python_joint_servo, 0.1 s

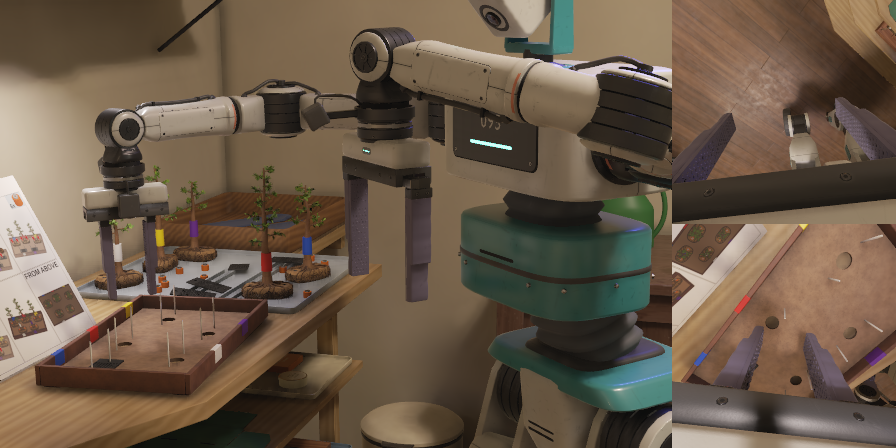R joints 89 53 -90 65 92 -89 109, 547 -426 101, -1 4 -100, -99 12 1, 52. L joints 106 42 -86 109 -74 99 -111, 408 166 231, 0 0 -100, 0 -100 0, 128. Torso joints 362. Base. Camera 1029 1283 559, -44 -88 -20, -89 45 -2
right.servo_j([1.558, 0.929, -1.574, 1.136, 1.607, -1.556, 1.898])
right.gripper.move(0.052)
left.servo_j([1.852, 0.734, -1.509, 1.907, -1.289, 1.733, -1.938])
left.gripper.move(0.128)
torso.move(0.362)
base.move(0.000, 0.000, 0.000)

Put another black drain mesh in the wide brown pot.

right.servo_j([1.564, 1.007, -1.578, 1.169, 1.616, -1.571, 1.706])
left.servo_j([1.853, 0.734, -1.509, 1.906, -1.288, 1.735, -1.938])
